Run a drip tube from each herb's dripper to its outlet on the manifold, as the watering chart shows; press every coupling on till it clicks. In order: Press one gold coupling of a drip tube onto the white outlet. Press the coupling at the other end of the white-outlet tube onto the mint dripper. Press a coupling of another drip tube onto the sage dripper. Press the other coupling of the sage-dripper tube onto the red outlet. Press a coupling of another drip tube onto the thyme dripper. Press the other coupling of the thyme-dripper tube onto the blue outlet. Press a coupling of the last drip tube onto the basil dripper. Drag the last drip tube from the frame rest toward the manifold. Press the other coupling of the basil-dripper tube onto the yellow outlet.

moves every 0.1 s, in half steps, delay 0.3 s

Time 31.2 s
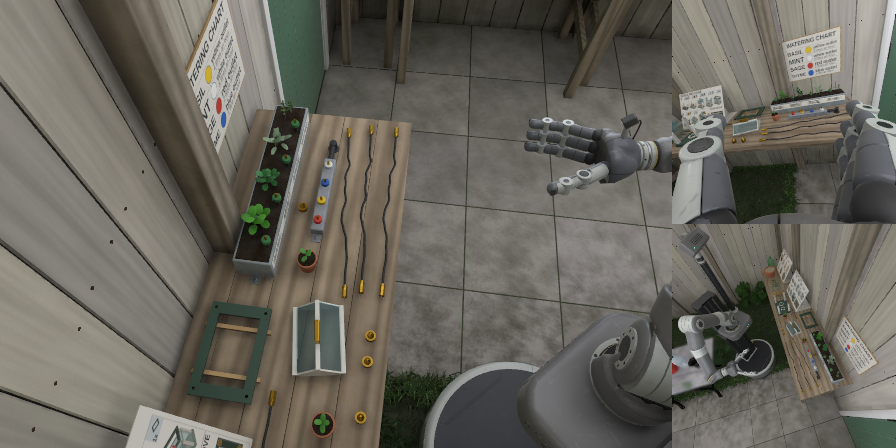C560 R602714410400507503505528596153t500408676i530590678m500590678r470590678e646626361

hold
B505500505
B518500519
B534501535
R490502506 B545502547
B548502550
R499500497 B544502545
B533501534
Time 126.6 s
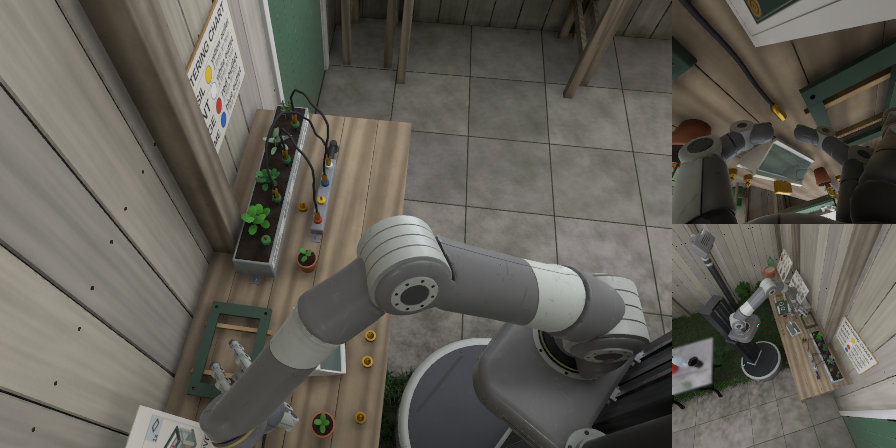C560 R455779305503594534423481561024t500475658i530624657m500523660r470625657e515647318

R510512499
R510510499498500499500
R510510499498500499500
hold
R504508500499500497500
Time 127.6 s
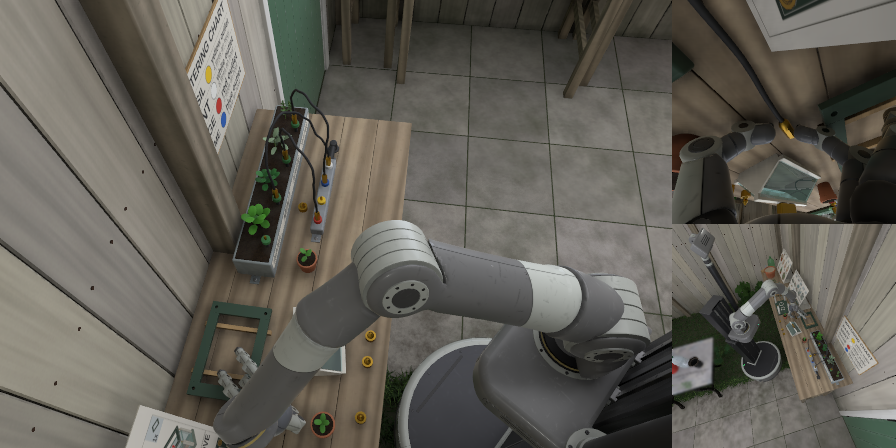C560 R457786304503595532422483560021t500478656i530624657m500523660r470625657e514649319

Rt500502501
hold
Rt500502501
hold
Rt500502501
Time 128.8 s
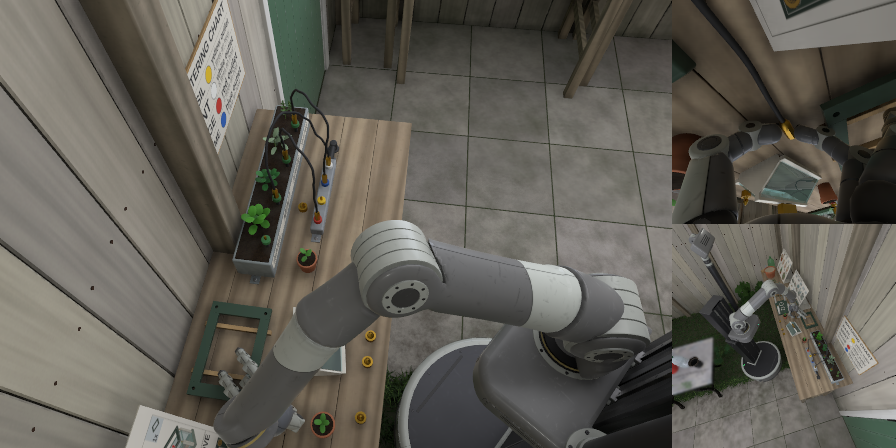C560 R458786304503595532421483559014t500485657i530624657m500523660r470625657e514649319

Rt500517489i500493506m500471481r500492506
Ri500492506m500476485r500492506
Rt500518489i500492506m500474485r500492506
Ri500492506r500492505
Rt500518488i500492505m500473484r500492505
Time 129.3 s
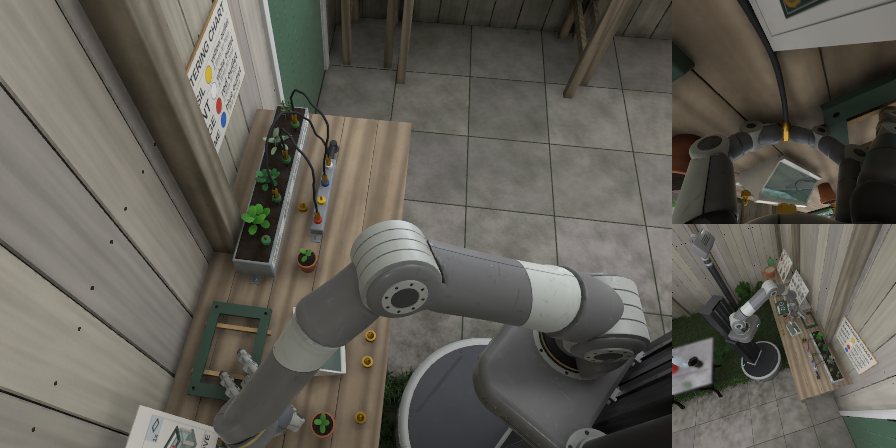C560 R458786305504595532421483559008t500486656i530619662m500517657r470617662e514650319

Rt500519488i500492505m500472483r500492505
Ri500492505r500493504
R502502501i500492505m500472482r500493504
R501496503t500518487i500492505r500493504
R501488503
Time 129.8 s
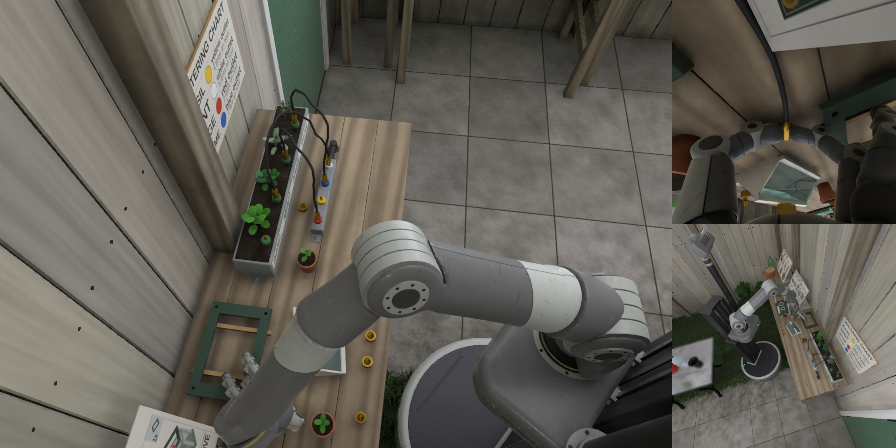C560 R457786305503595532422482559007t500487657i530614665m500517659r470606670e514649318

R502480504t500518486i500492505r500493504
R503474506t500517487i500492505m500473483r500494503
R506468517500494500500t500514490i500492504m500478487r500492503
R510468527500488500500t500511492i500491504m500483491r500492503
R514474531498488499500t500509494i500491504m500486493
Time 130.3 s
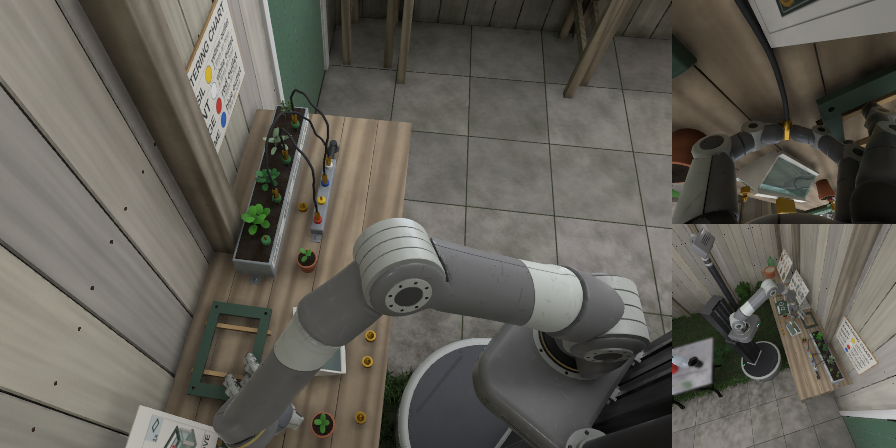C560 R458782305503595532421482559007t500488657i530605671m500517659r470597675e516646319

R511482529498488499500t500511492m500483491r500500501
R505490519501492498500t500513490i500497502m500480488r500503499
Rt500515489m500477486
R500500500t500514489
Rt500511492i500497501m500483491r500498501
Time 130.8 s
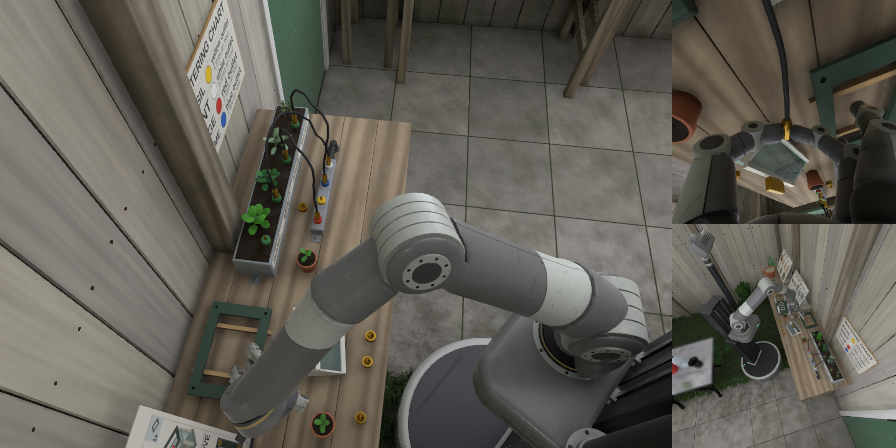C560 R460776312500595532416483551007t500488657i530593677m500517660r470591678e520639324

Rt500508494m500488494
Ri500499500r500499500
R500498500i500502499r500502499
R500490504
R502482508499500502500
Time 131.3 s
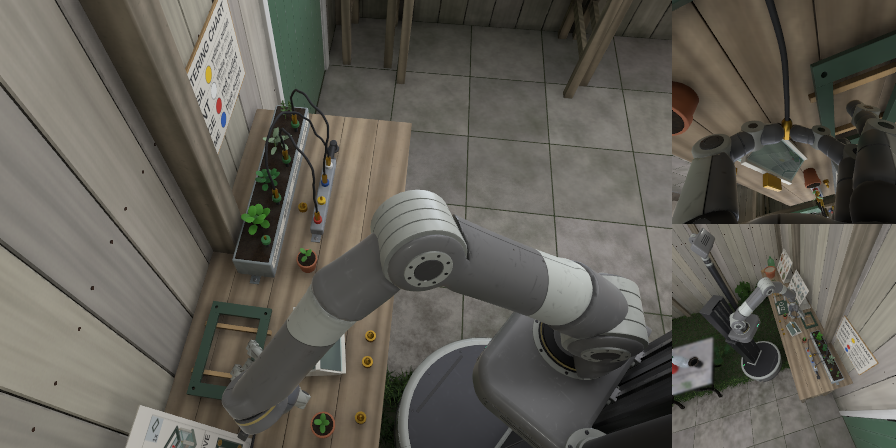C560 R460776312500595532415483551007t500488657i530590678m500517660r470591678e520639324

R506478513498500503500
R508478518494502506500i500502499r500502499
R510474527489504512500e536464539
R518472533484506516500t500509493m500486493e548454548
R524468539480508523500e563446547
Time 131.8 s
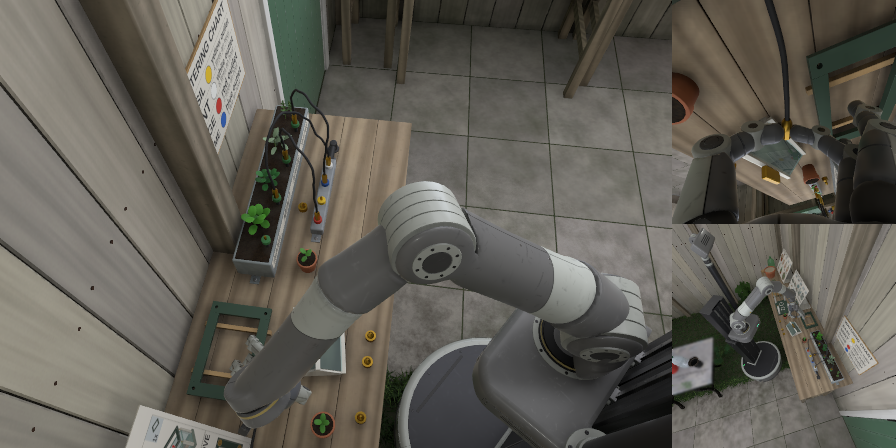C560 R461771315498595531416482551007t500488657i530593677m500517660r470593677e524635326

R528468544478510527500t500511492m500483491
R529468546475510527500t500513491m500480489
R530468549475510527500t500515489m500477487
R529470551477512528500t500517487m500474484
R529472551478512527500t500518486m500472482
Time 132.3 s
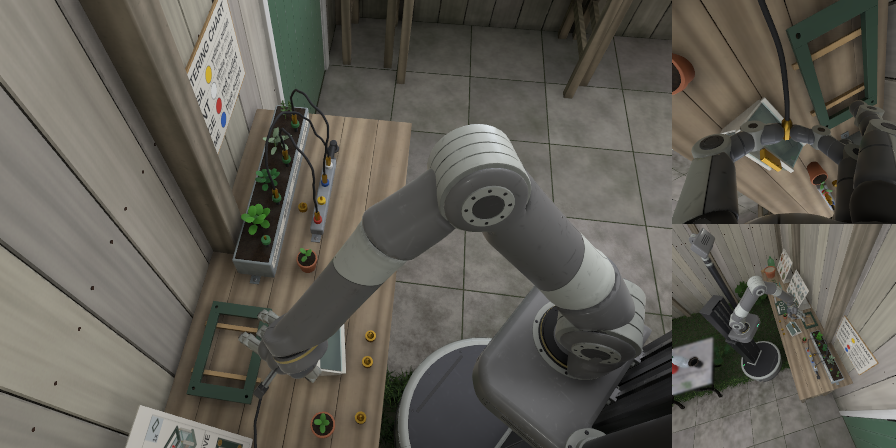C560 R467763325478597514425474561007t500488657i530594676m500517660r470594676e542621338

R529472551478512527500t500517487m500473483r500499500
R528472553478512527500
R525472549481512526500t500518486m500472482
R521472551482512524500t500517487m500474484
R519470552483514525500t500516487i500499501m500475484
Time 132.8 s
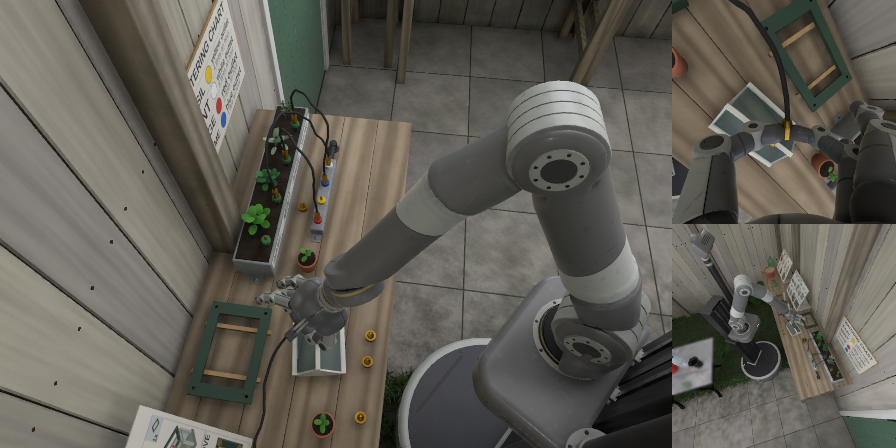C560 R474755339454589498440471575007t500488657i530594676m500517660r470593676e560610340

R517470556483516525500t500513490i500498501m500480489r500499501
R513472551483516525500t500515489i500499501m500477487r500500501
R509472549486516524500t500517487m500475484
R505474549487518523500t500518485i500501500m500472481r500501500
R501476547488518521500t500517486m500474483
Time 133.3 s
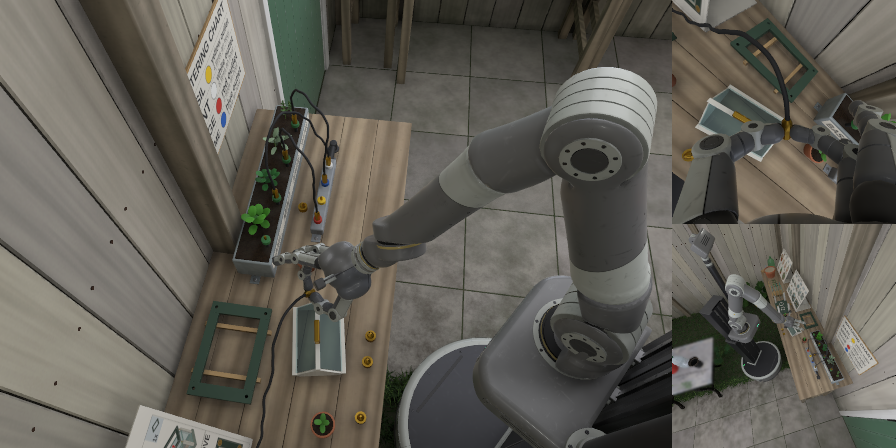C560 R479746353434575493459471586007t500488657i530593677m500517660r470593677e568607341

R496478544488520521500t500515488m500476486r500499500
R492480542490520522500t500512491i500496501m500481490r500496501
R487484539491522520500t500509493m500487493e487510515
R484486537492522518500t500511491i500498500m500483491r500499500e480510514
R480486535492524518500t500513490i500502499m500480489r500502499e482510515
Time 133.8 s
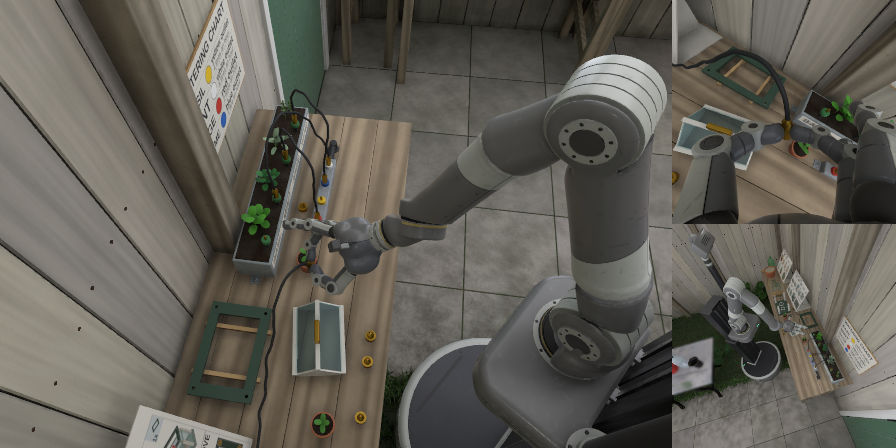C560 R478739366420560499480475595007t500488657i530593677m500517660r470592677e570608346

R478484531494524519500t500515489i500503499m500477487r500503499
R475484527495524518500t500517487i500503499m500475484r500503499
R473482524494526515500t500518485m500472481
R471482523494528515500
R470482520496528516500t500520485m500470481
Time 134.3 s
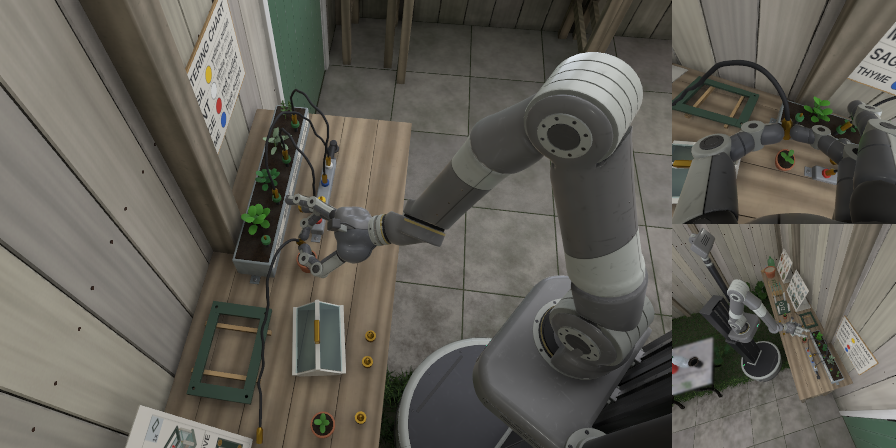C560 R472735375412546514506481598007t500488657i530593677m500518660r470593677e565611350

R469484519497528514500i500501500
R469486519495528513500
R468488516495530513500
R466490515497530514500
R464496514497530514500
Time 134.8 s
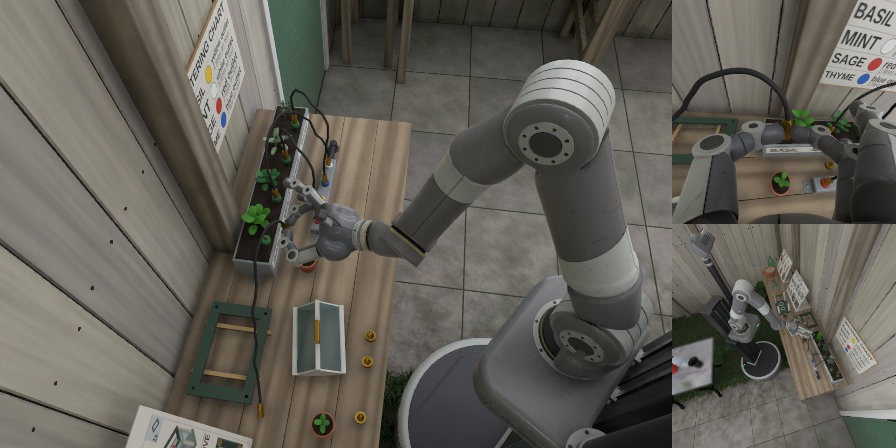C560 R464730382413536535533488594007t500488657i530595676m500518660r470594677e559614349

R466500515497530514500
R470506513496526511500
R472514512497522510500
R475522511499516506500t500519486i500499500m500471482
R481528510498510503500t500517487m500474484
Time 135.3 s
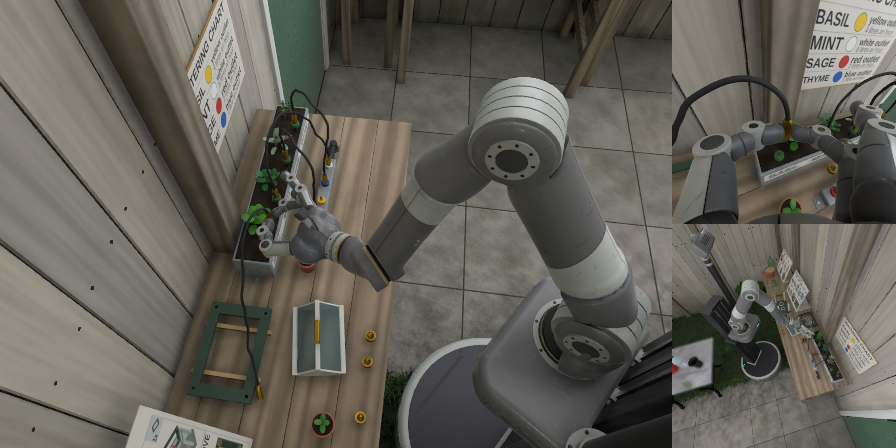C560 R455729386422528556558497582007t500488657i530595676m500518660r470594677e548619348

R485534510t500515489i500499500m500477487r500499500
R490538510t500512491i500497501m500482491r500497501
R492540507t500510493i500498501m500486493r500498501
R496542502i500499500r500500501
R500534500i500501500r500502500
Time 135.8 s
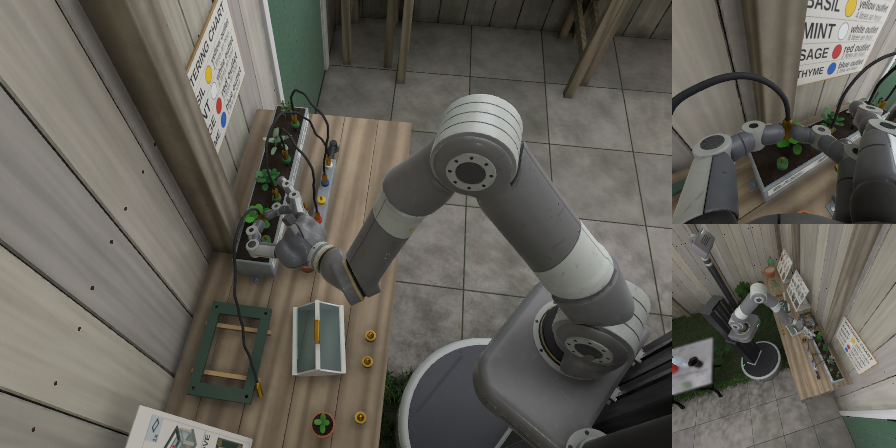C560 R450738390426526562564500577007t500488657i530593677m500518660r470592677e538628351

R501522498
R501510498i500502499r500501499
hold
hold
hold
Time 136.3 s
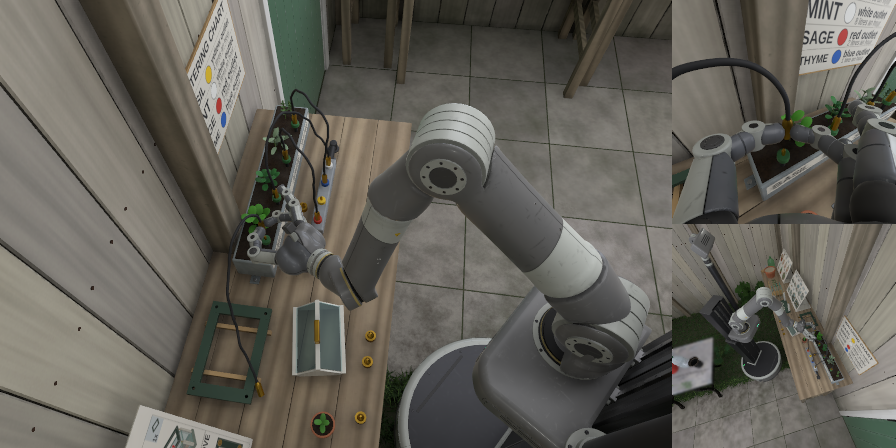C560 R450745390426526562564500577007t500488657i530593677m500518660r470593677e533634354

R499516497502500504500
R500532496505500507500
R499532497t500511492i500501500m500484492r500501500
R498522499t500510493m500486493
R500516500
R502514501
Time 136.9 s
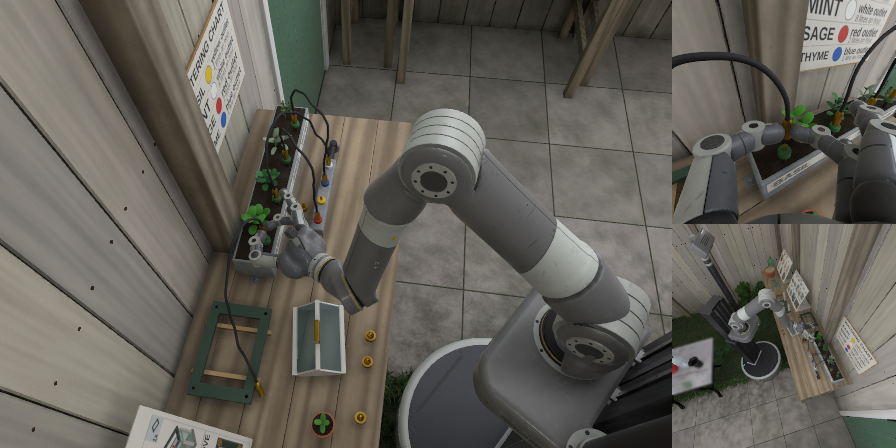C560 R450750389425523562564501577007t500488657i530594676m500518660r470594677e529640355

R500512500
R500512500
R500518500
R500526500t500512491m500482491
R500530500t500514490m500479489
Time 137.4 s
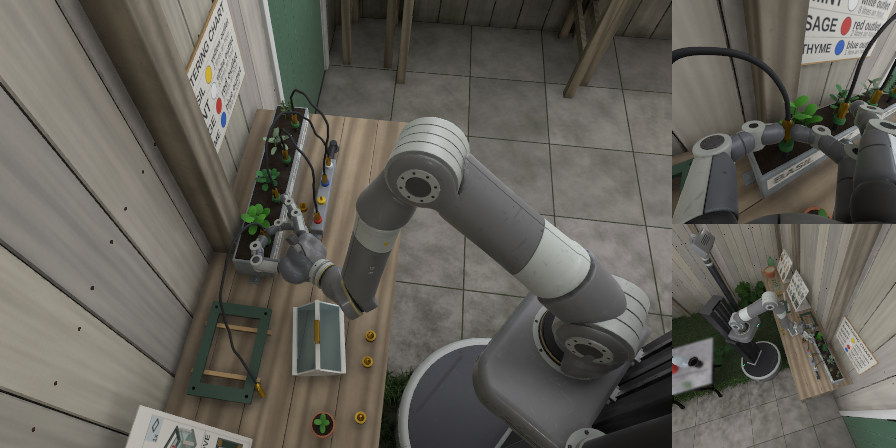C560 R449754389425522563564501577007t500488657i530595676m500518660r470595676e527643356

R502534501t500515489m500476487
R503530499t500516490m500472482
Rt500517488m500469479
Rt500518487m500468477
hold
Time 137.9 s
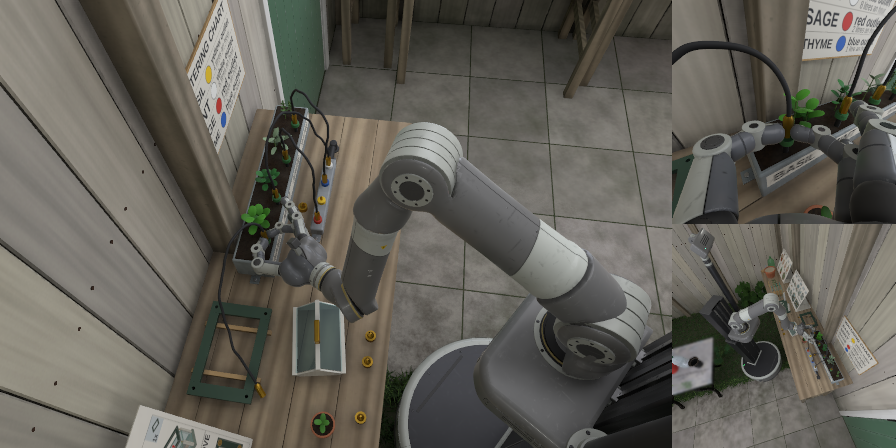C560 R449757389425521563564500577006t500489657i530595676m500518660r470595676e524648357

hold
R500510500t500514491m500475484
R500502500t500505497m500490496
R500500500t500499500m500501500
Rt500498500m500502500
Rt500496500m500504500
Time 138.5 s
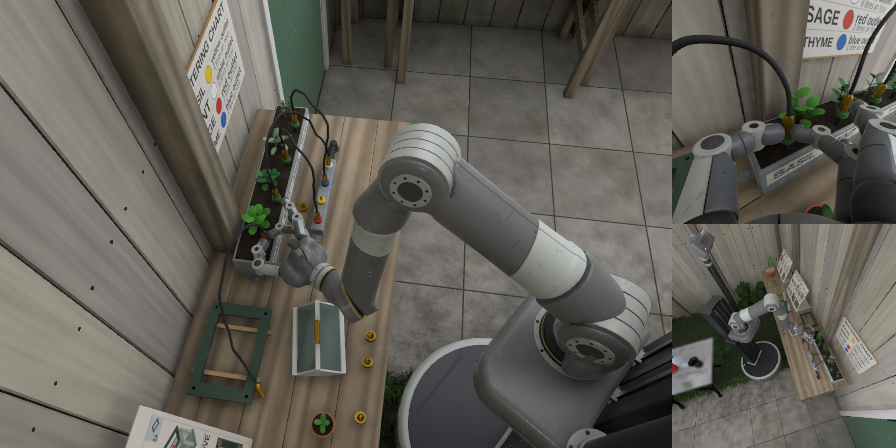C560 R450757389425522563564500577006t500489657i530595676m500518661r470595676e525647357

Rt500495500m500505500
Rt500492500i500515492r500515492
Ri500517491m500501500r500519489
R502498501t500495501i500520488m500497500r500519489
R508498498i500516489r500515489
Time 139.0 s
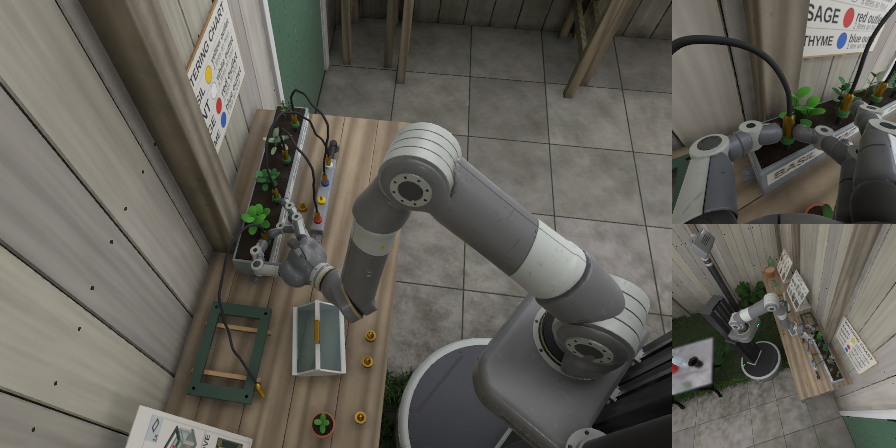C560 R449757389425522562564501577016t500484657i530598675m500523660r470598675e525647357

R517496494t500498501i500512490r500511491
R526494487i500508493r500505496
R530492480t500496500m500502500r500503497
R538490469i500503497r500504497e502486485
R543488460r500505496
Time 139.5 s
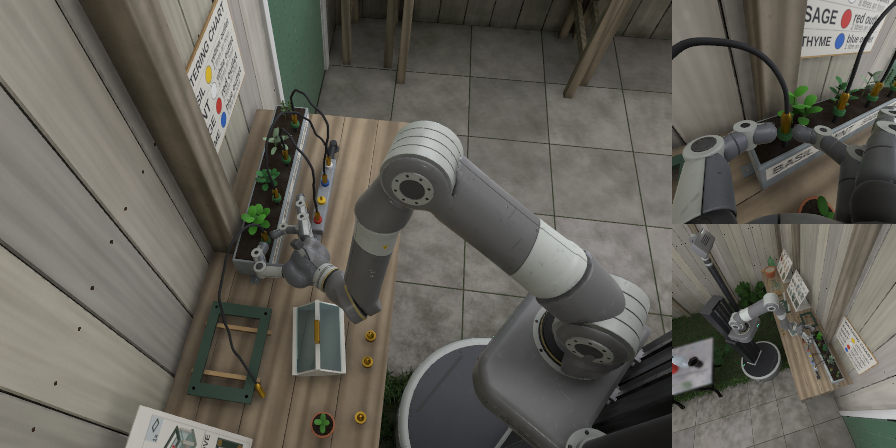C560 R453757388425522562564501577018t500479658i530620661m500520660r470618663e526645357

R544490456499500497500t500499500r500508493
R540494449498502495500i500503497r500505496
R533496438498504487500i500503497r500502498
R525500427496504479500i500506494
R517504418492504474500r500502498
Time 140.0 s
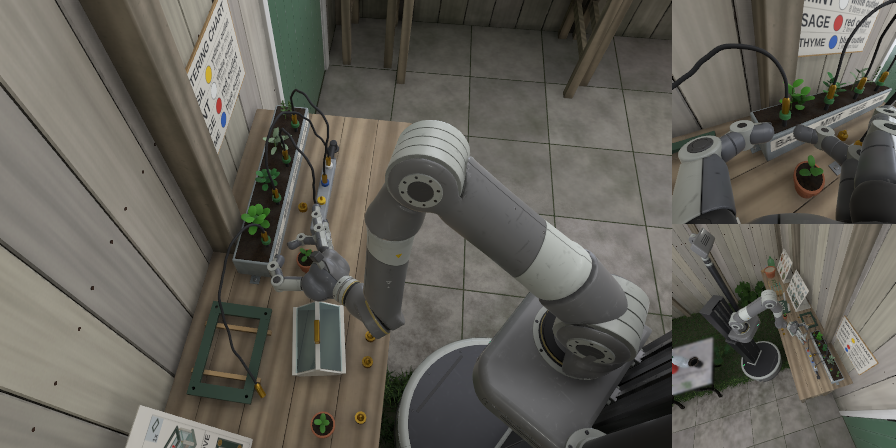C560 R464754377426524562564500577024t500475658i530618662m500522660r470624657e527641352

R511508412490506469500
R505512411489506466500
R499512409489504466500
R494514414489504466500
R490516416488502468500e504492481
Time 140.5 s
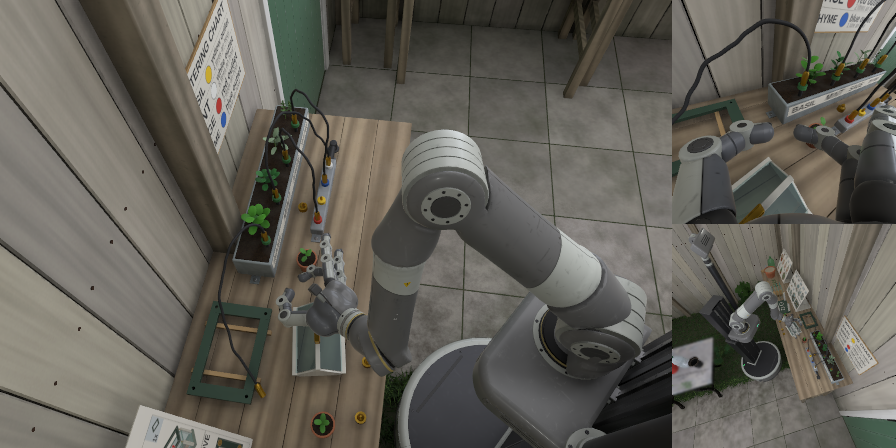C560 R469756354437546563566489574024t500475658i530619662m500522660r470623659e530631339

R485516420487500467500e499500493
R483516428487500467500e495504497
R481516432486500469500e490510501
R482516439484498468500
R482516446484496468500
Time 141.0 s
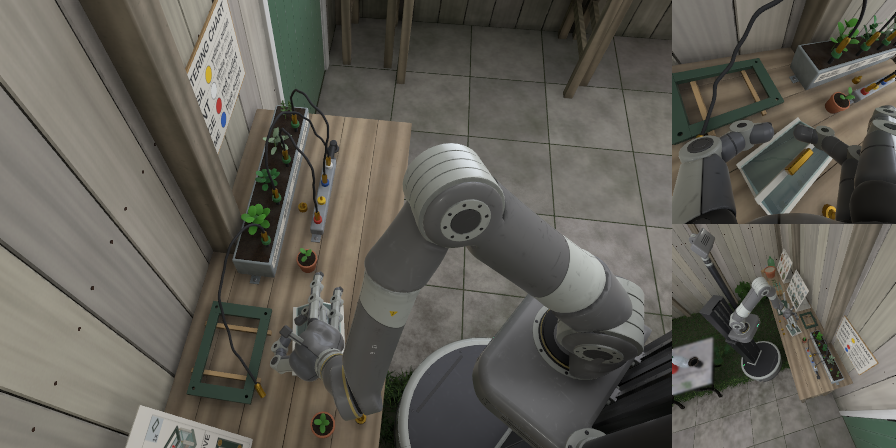C560 R467761332456568558562477575024t500475658i530619662m500522660r470623659e530630333

R481516452486496469500
R481516457486496469500
R482514462483494470500
R482512471482492471500
R481512477482492471500
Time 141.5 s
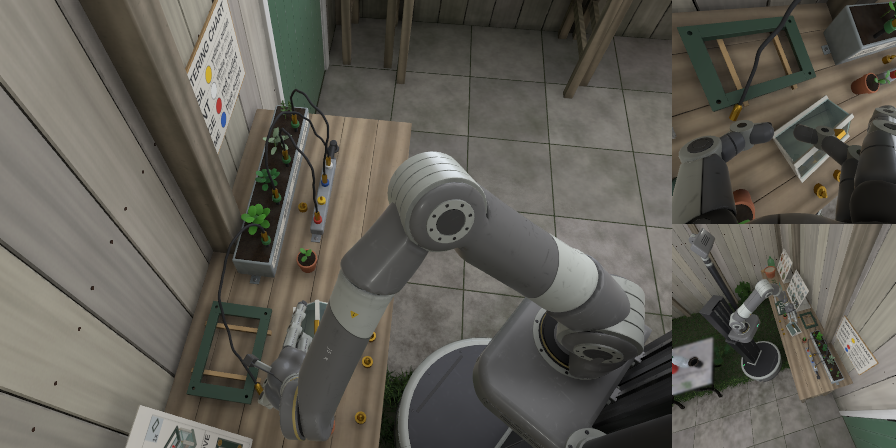C560 R462765317478586547552470580024t500475658i530619662m500522660r470623659e525636335

R479514481480492470500
R477514487480492470500e473558535
R479512493480492470500e473560531
R479512493481492473500e475558523
R481510494483492477500
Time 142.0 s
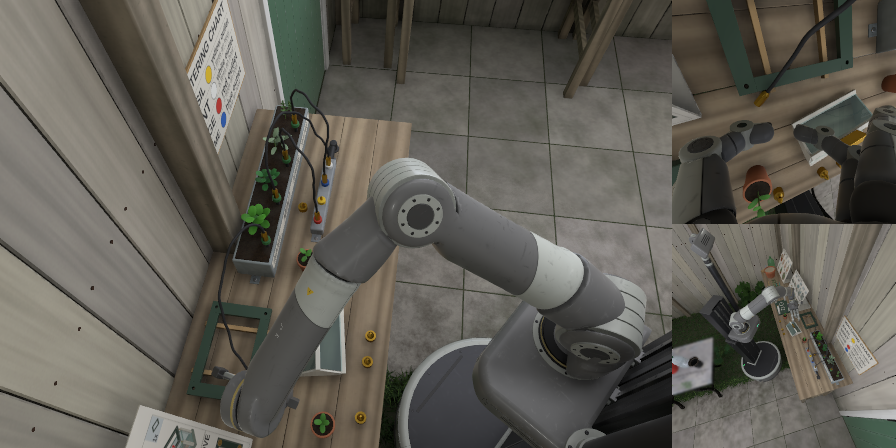C560 R457769310501595530537472589024t500475658i530619662m500522660r470623659e518648343

R486508497487494479500
R489506499490496485500
R494504499493496492500
hold
R499500502
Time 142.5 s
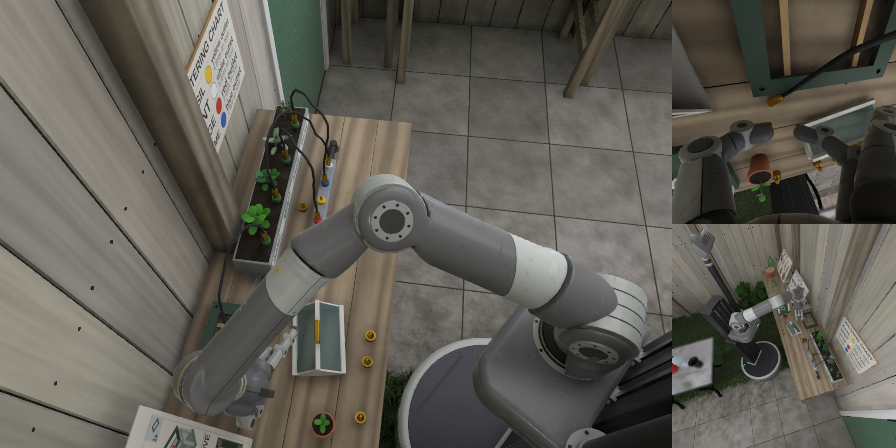C560 R453772308520597517526479594024t500475658i530619662m500522660r470623659e513661346

hold
hold
R495498504501510503500
R489496512500520504500
R485496519499528506500
R482498520498530508500
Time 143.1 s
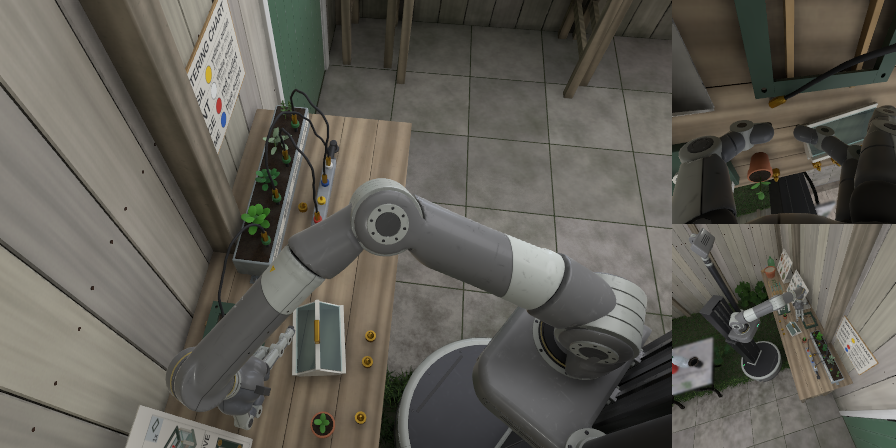C560 R452772308521597515526479594024t500475658i530619662m500522660r470623659e512662346

R483500518499526506500
R487502515500522504500e502510517
R489504515500520504500e501520526
R489506515499520506500
R487508515499524506500
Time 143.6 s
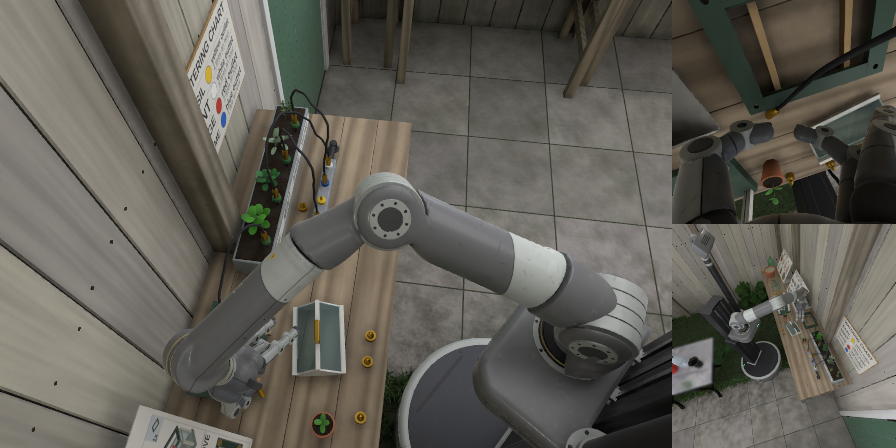C560 R448771312519598510547482586024t500475658i530619662m500522660r470623659e513662348

R485510514499524506500
R489518512500516504500
R494526510
R497524505
R499518502
